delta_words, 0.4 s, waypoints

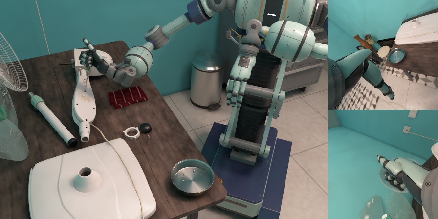R -348 709 1171, -76 -36 -55, -51 -21 84, 0, tips 68 94 80, 22 39 60, 5 38 58, -12 35 52. L 240 723 959, 0 100 0, 37 0 93, 96, tips 15 12 123, 21 -106 124, 4 -106 125, -13 -107 122. Camera 982, 0 64 77, 100 0 0

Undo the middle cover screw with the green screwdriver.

R right 28 down 15 near 25 tipaway 9 ccw 28 tipleft 1t496502500i500505497m500506495r499504495 L left 1 down 1
